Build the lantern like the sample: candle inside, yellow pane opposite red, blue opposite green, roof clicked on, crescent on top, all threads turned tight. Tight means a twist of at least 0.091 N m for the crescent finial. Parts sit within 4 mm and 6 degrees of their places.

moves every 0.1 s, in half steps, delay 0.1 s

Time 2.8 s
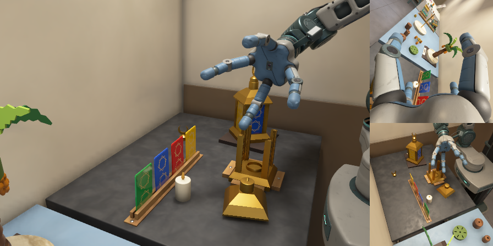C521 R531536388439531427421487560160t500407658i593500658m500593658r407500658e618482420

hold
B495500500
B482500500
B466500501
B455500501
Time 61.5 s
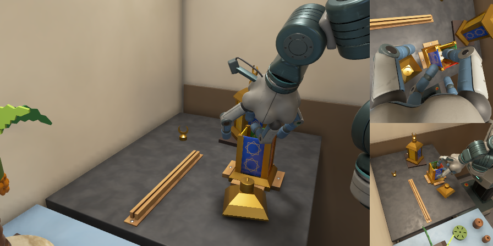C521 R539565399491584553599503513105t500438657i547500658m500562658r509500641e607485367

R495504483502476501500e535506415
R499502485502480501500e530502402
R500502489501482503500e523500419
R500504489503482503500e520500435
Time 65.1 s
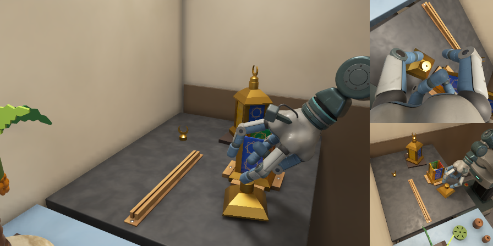C521 R535579385441577522535500594059t500461658i547500658m500539658r524500603e611482330

R500536500e491504531
R500540500r500500498e491506535
R503534499e492508529
R500528500e492506521
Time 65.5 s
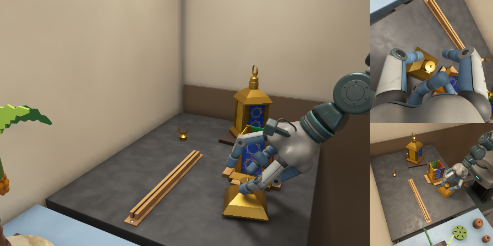C521 R536586385440577522535501594059t500461658i547500658m500539658r524500599e609483335

R500518500
hold
hold
hold
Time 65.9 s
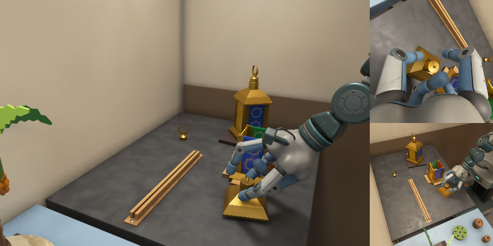C521 R535589385440577522535500594059t500461658i547500658m500539658r524500599e607484338

Rt500511500m500489500
Rt500519500m500490502
Rm500489501
Rm500488499
Rt500504499
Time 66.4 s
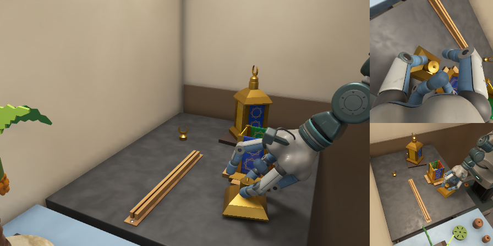C521 R535589385440577522535500594037t500475658i547500658m500531659r524500599e607484338

Rt500504499m500493498
Rt500505499m500490497
Rt500505498m500487495
Rt500506498m500483494
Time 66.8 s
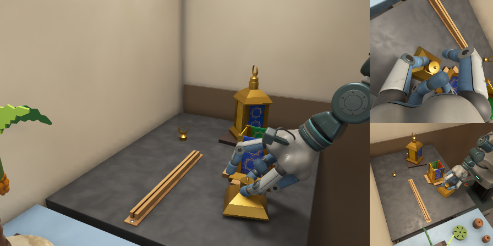C521 R535589385440577522535500594025t500480658i547500658m500524659r524500599e607484338

Rt500506497m500481492
Rt500507496m500480490
Rt500508495
hold
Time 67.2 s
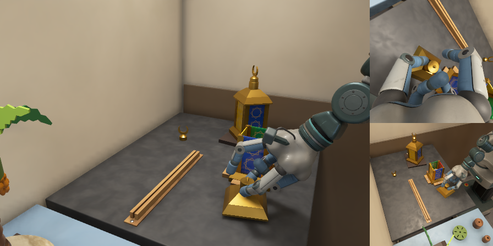C521 R535589385440577522535500594024t500478658i547500658m500521658r524500599e607484338

R500488500
R500468500500502500500e527496478
R501444503500506500500e541494464
R504422506500510500500
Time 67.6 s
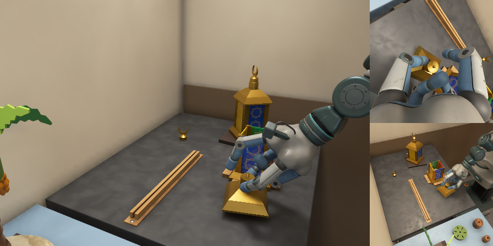C521 R535585385440577523536501593024t500477658i547500658m500520658r524500599e610484336

R506408517502512501500
R509400529500512500500
R514400543500512500500
R519406558500514500500
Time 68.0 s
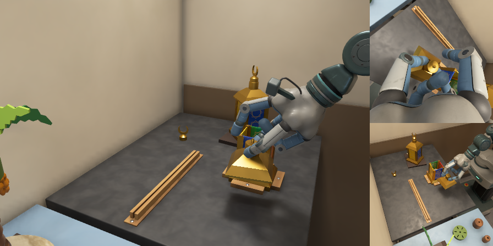C521 R537565389442577528544500590024t500477658i547500658m500520658r524500599e619483326

R524420573500514500500
R530434588500514500500e456500505
R532460593500514500500e438500518
R530486588500512500500e438500530
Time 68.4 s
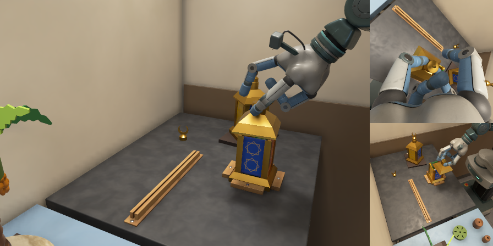C521 R543549405446577534553500585024t500477658i547500658m500520658r524500599e615483324

R523514566500510500500
R514534537500508500500
R506534513
R501518503
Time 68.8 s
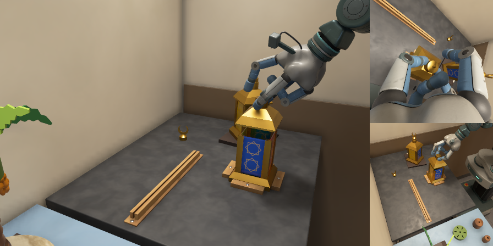C521 R547553417448577537558501581024t500477658i547500658m500520658r524500599e606483330

hold
R500500500
hold
hold
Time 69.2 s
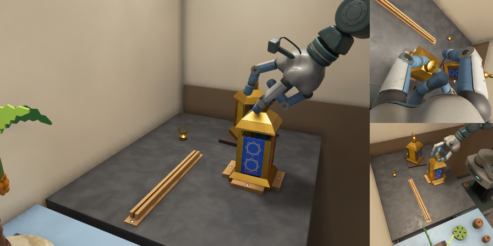C521 R547555417448577537559500581024t500477658i547500658m500520658r524500599e606483331

R500500500
R500502500499500502500
R499504502497498501500e488502504
R499504502e483502505
R497506501
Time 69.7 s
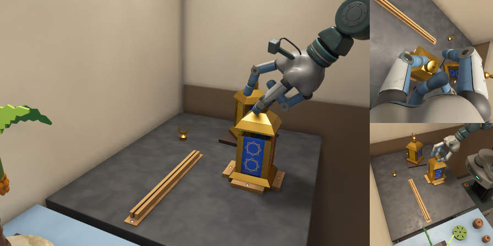C521 R547555417447577536558501581024t500477658i547500658m500520658r524500599e605483331

R500508500
R503510499
R502512501
R500510500
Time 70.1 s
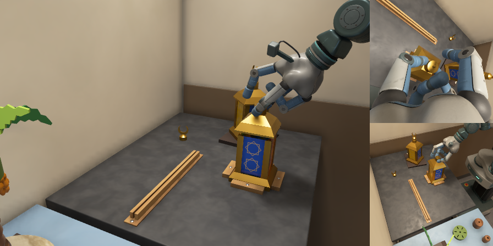C521 R547557417447577536558502582024t500477658i547500658m500520658r524500599e603483332

R500510500
R500510500
R500512500
R500512500
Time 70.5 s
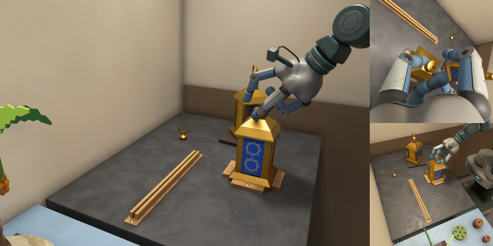C521 R547559418447577536558502582024t500477658i547500658m500520658r524500599e603483333

R500516500
R500520500t500505500m500501500
R501524498t500508500m500501500
R500528500t500511499
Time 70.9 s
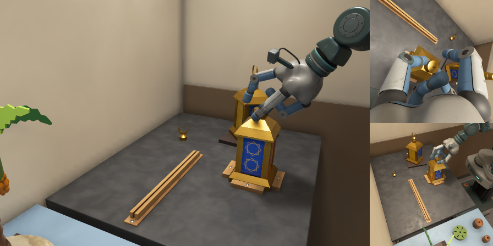C521 R547560418447576537558501582025t500477658i547500658m500520657r524500599e603483333

R501532503t500512498m500496499
R503536503t500511497m500492499
R497502503500500500500t500510496m500486497
hold
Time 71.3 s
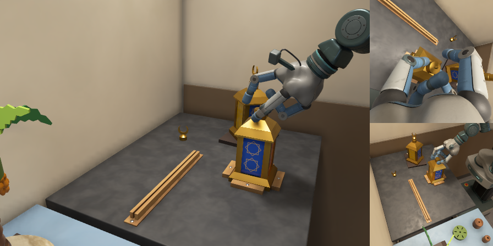C521 R546560417445575536557502582025t500481659i547500658m500525659r524500599e603483333

Rt500499497m500494497
Rt500498496m500491495
Rt500499495m500490495
Rt500502495m500487493
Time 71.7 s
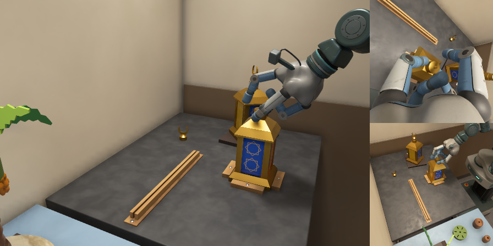C521 R547560417445575537557502582026t500478657i547500658m500523658r524500599e603483333

R497500497t500505498m500486493
Rt500508501m500485493
R499498497
R499498497
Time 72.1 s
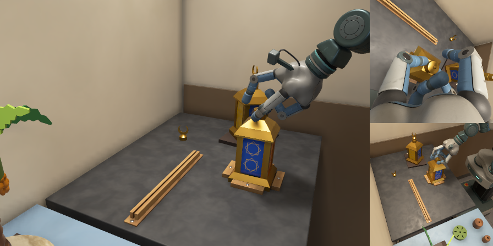C521 R546560418446575537557501582025t500477655i547500658m500521657r524500599e603483333

Rm500496500
Rm500494499
Rm500491498
R499500504m500487495
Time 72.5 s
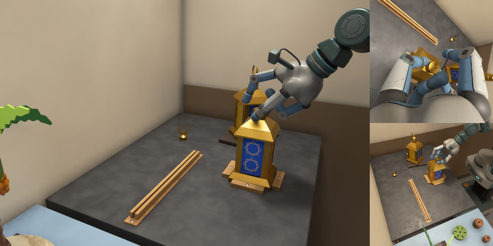C521 R546560417445575536557502582025t500480658i547500658m500524659r524500599e603483332

Rt500488500m500508499
Rt500486497
Rt500488495m500509498
Rt500486499m500511500
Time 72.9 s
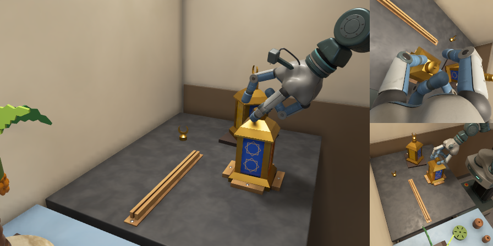C521 R546560417445575536557502582033t500474658i547500658m500526659r524500599e603483333

Rt500492502m500509500
Rt500497503m500506500
hold
hold
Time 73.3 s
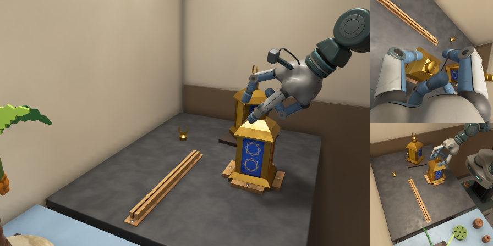C521 R546560417445575536557502582060t500459657i547500658m500538658r524500599e603483333

hold
hold
R500482500t500504500i492500499m500494499r483500533
R499462502499498497500i487500500m500494500r445500559
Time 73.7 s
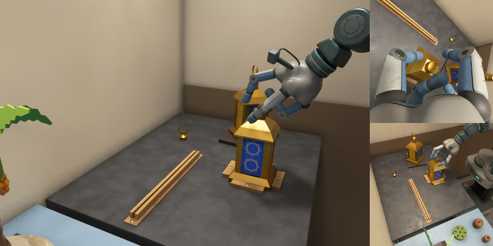C521 R546560417445575536557502582059t500461657i547500658m500539658r524500599e603483333

R498446512498490493500t500504501i487500500m500494500
R492444529500482487500t500504500i495500500
R484472556500476483500t500501500i498500500m500499500
R472502577499472480500t500504499i493500498m500493498r496500502
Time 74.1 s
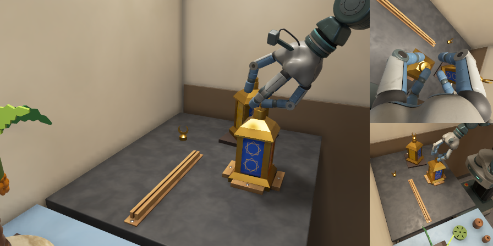C521 R546550420447578533552499586048t500466658i535500658m500533658r478500654e602483334

R468520586499470480500t500508497i486500495m500487495r509500496
R465524585501470481500t500502499i497500499m500497499r501500499
R461524582501470481500t500499501i503500502m500505502r494500502
R458524580501470481500t500497502
